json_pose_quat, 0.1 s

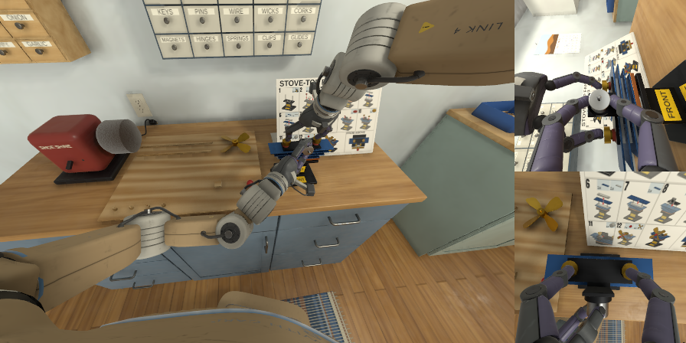R 558 -46 177, 46 16 -87, 30 -95 -1, 79, tips 0 -48 146, 0 47 147. L 506 -56 167, 88 -47 1, 1 0 -100, 25, tips 0 20 145, 0 -21 146. Base. Head 11 47. Camera 95 14 490, 68 13 -73, 18 -98 0
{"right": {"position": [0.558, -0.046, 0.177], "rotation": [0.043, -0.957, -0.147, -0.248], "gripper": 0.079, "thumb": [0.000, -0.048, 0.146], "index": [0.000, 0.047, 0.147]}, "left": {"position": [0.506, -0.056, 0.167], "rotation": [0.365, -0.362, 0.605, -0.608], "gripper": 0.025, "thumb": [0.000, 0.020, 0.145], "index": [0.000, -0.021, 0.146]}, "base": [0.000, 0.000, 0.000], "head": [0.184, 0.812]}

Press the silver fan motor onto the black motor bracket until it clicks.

{"right": {"position": [0.556, -0.047, 0.165], "rotation": [0.035, -0.959, -0.145, -0.241], "gripper": 0.084, "thumb": [0.000, -0.049, 0.146], "index": [0.000, 0.052, 0.147]}, "left": {"position": [0.513, -0.054, 0.167], "rotation": [0.365, -0.365, 0.605, -0.606], "gripper": 0.010, "thumb": [0.000, -0.001, 0.136], "index": [0.000, 0.014, 0.129]}}
